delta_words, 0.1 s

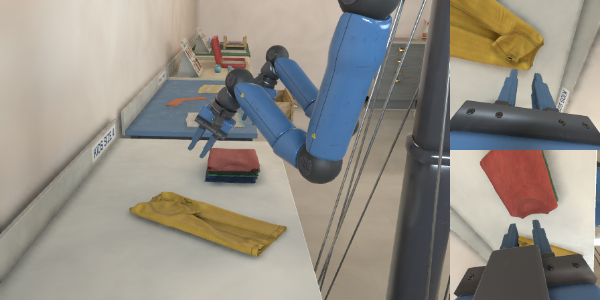R 92 394 1530, -37 93 -5, 91 34 -24, 28. L -67 405 1230, -49 86 13, -83 -51 22, 28. Base. Camera 605, 1 31 95, 100 -2 0

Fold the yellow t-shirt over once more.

R right 1 away 1 tipaway 0 L right 1 away 1 tipaway 0 B504508485
